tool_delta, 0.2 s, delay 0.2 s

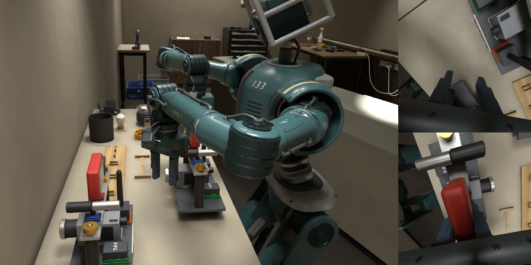R -3 396 1053, 0 100 0, -99 0 -16, 26. L -72 428 811, -1 100 1, -84 -1 55, 42. Base. Camera 628, 1 35 94, 100 -4 0

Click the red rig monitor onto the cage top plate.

R500499516500500500488 L500500500 B500500500
